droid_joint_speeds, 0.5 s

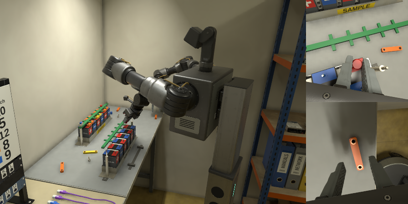R joints 94 47 -122 79 -62 9 5, 553 -450 59, 0 0 -100, -88 -47 0, 44. L joints 103 -6 -119 112 -69 -34 19, 515 -6 144, 59 -10 -80, -17 -99 0, 17. Torso joints 776. Base. Camera -294 1071 749, 47 -82 -33, -86 -52 5

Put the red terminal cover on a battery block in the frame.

[-0.12, -0.04, 0.00, -0.08, 0.09, -0.04, -0.02, 0.60, -0.06, -0.01, -0.04, -0.04, 0.01, -0.07, -0.02, 0.89, 0.000, 0.000, 0.000, 0.000]
